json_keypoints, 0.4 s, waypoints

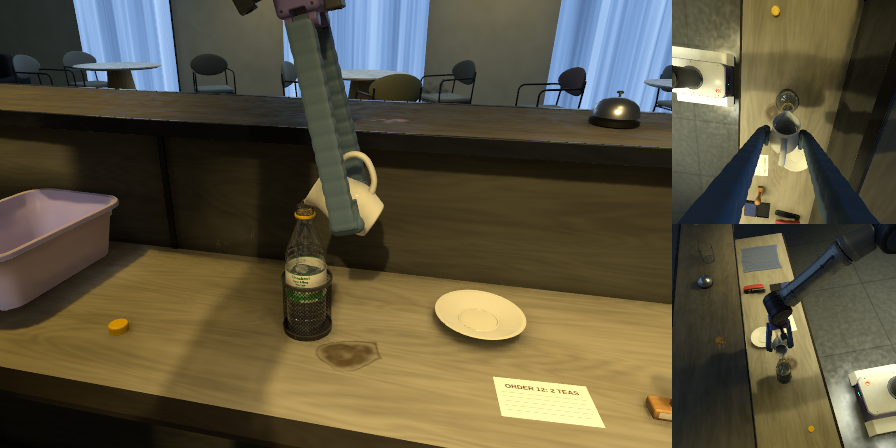R 830 -70 974, 1 -24 -97, 100 1 1, 73. Camera 185 -188 1219, 90 20 -39, 22 -98 1
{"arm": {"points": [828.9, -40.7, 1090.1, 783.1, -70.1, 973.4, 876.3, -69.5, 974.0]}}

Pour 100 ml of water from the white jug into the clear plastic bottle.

{"arm": {"points": [828.7, -36.5, 1092.7, 787.6, -69.7, 977.1, 871.5, -69.3, 977.6]}}
